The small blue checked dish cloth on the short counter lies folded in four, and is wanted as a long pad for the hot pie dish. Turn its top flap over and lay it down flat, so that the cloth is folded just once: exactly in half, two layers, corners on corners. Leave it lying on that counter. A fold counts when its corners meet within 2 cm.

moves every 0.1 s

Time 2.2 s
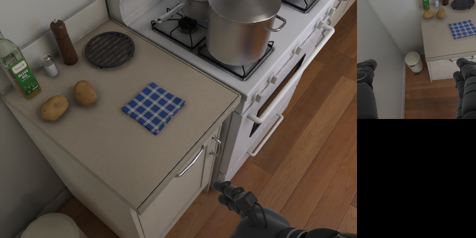C556 R507645292435565540568526569152t500408677i515590678m485590678e585529343

R501499499t500501500i500499500m500499500
R499501506499501500500t500509500i500491500m500491500e504497506
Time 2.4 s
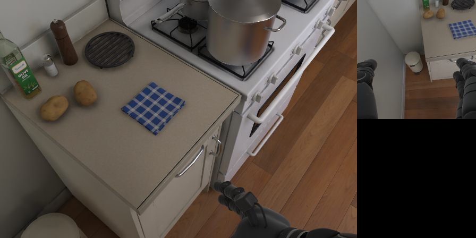C556 R507645292435565539568526569152t500409677i515589678m485589678e585529343

R495503517497501500500t500512500i500488500m500488500e510491512
R491505529494502499500t500511499i500489499m500489499e518483518
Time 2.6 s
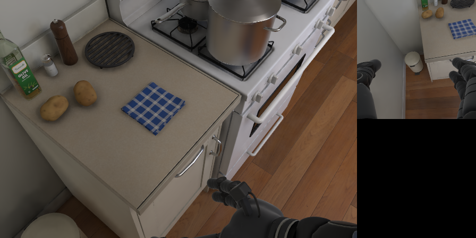C556 R505646297436566539569528567138t500419677i515579679m485579679e587527345

R488507540492503498500t500508499i500490499m500490499e519488531
R486509546491503498500t500506500i500489500m500489500e514504551
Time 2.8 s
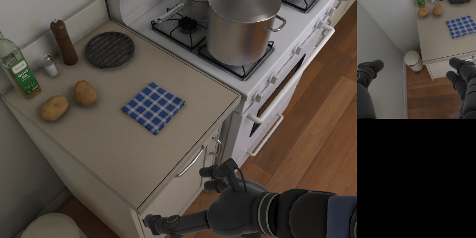C556 R502648307438569536571531563127t500424676i515573678m485573678e591523350

R484511549490504498500t500506500i500488500m500488500e510516563
R484512550489504498500t500507500i500488500m500488500e510521565
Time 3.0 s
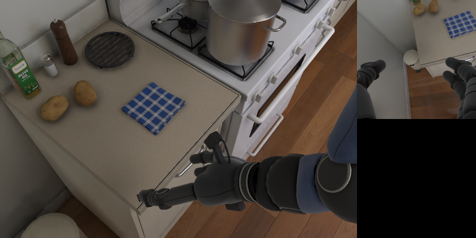C556 R498651318440573533574534558115t500427677i515565678m485565678e593527363

R484513549490504498500t500507500i500488500m500488500e512523562
R485513547490504499500t500508500i500488500m500488500e513526558
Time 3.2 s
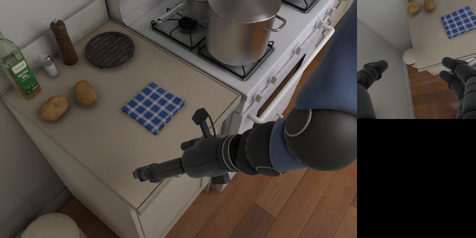C556 R494655329442577529576537553104t500432677i515558678m485558678e596531376

R485513547490504499500t500508500i500488500m500488500e514527556
R485514547490503498500t500509500i500488500m500488500e515528553
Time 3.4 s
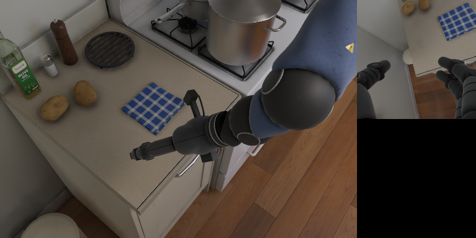C556 R491658339444579524578540548091t500437677i515551678m485551678e599537388

R484515547490503498500t500509500i500488500m500488500e515530548
R484515547491504499500t500510500i500488500m500488500e515531544
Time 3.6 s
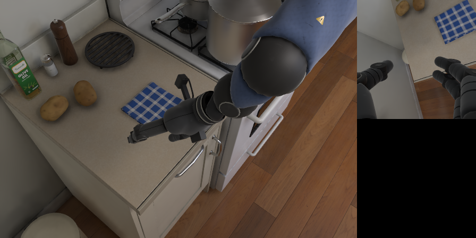C556 R487662350446582520580542542078t500443677i515543678m485543678e602543398

R485515545491504499500t500510500i500488500m500488500e514533542
R485516545491504499500t500511500i500488500m500488500e513539542
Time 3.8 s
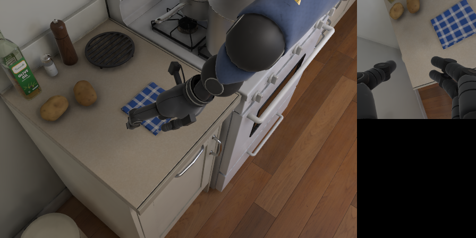C556 R483666360448584516582544537064t500449677i515536678m485536678e605549407

R485518546491504499500t500512500i500489500m500489500e512538537
R485519546491504499500t500512500i500495500m500495500
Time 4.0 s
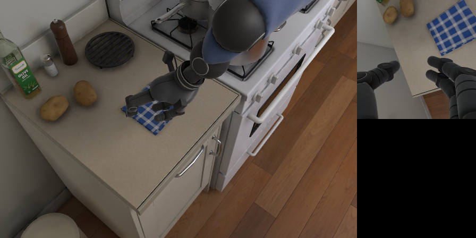C556 R480670370449586511584545531050t500457677i515529678m485529678e608557415

R485519545491503499500t500512500i500496500m500496500
R485520545491503499500t500512500
